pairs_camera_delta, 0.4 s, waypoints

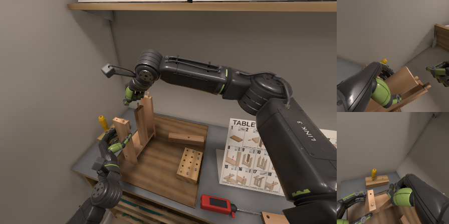R -147 -20 531, -21 82 53, -42 -56 71, 0, tips 35 65 102, 21 42 64, 5 40 64, -9 37 59, -22 38 54. L -188 85 552, 42 -56 72, 91 26 -33, 53, tips 14 -12 124, 22 -80 125, 4 -81 125, -12 -81 122, -27 -76 109. Base. Head -13 38. Camera 632, 0 -79 -61

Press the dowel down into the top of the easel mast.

R: position x=+9 y=-5 z=+23 rotation rx=-1.0 ry=+2.6 rz=+3.0 thumb thumb_x=+0 thumb_y=+0 thumb_z=+0 middle middle_x=+0 middle_y=+0 middle_z=+0 ring ring_x=+0 ring_y=+0 ring_z=+0 little little_x=+0 little_y=+0 little_z=+1 | L: position x=+1 y=+1 z=+0 rotation rx=+0.0 ry=+0.0 rz=+0.2 grip=-15 thumb thumb_x=+3 thumb_y=-53 thumb_z=-21 index index_x=-1 index_y=+31 index_z=-8 middle middle_x=+0 middle_y=+17 middle_z=-4 ring ring_x=+1 ring_y=+9 ring_z=-1 little little_x=+0 little_y=+0 little_z=+0 | base forward=+0 left=+0 turn_left=+0.0
